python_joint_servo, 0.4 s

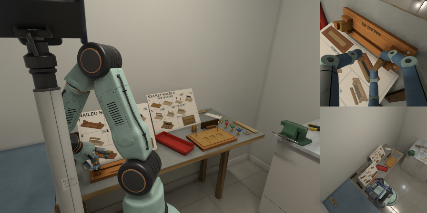R joints -48 9 136 -50 58 6, 267 106 96, 27 -54 -80, 24 84 -49, 41, tips 0 -34 146, 21 12 147, -23 14 148. Torso joints 255. Base. Camera -481 149 634, 84 -41 -35, -44 -90 0
arm.servo_j([-0.839, 0.157, 2.374, -0.875, 1.015, 0.112])
arm.gripper.move(0.041)
arm.move_thumb(0.000, -0.034, 0.146)
arm.move_index(0.021, 0.012, 0.147)
arm.move_middle(-0.023, 0.014, 0.148)
torso.move(0.255)
base.move(0.000, 0.000, 0.000)

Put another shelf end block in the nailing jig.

arm.servo_j([-0.827, 0.160, 2.361, -0.830, 1.013, 0.048])
arm.gripper.move(0.025)
arm.move_thumb(0.000, -0.034, 0.147)
arm.move_index(0.014, 0.011, 0.145)
arm.move_middle(-0.018, 0.013, 0.146)
